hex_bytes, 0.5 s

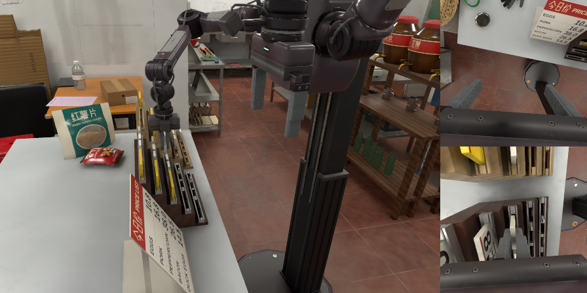R -189 568 1101, 0 100 0, 97 0 23, 7. L 94 196 503, 0 100 0, -34 0 94, 110. Base. Camera 743, 2 46 89, 100 -3 0

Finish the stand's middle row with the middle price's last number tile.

7FB80789F800800800FFF800800800800800800000800800800
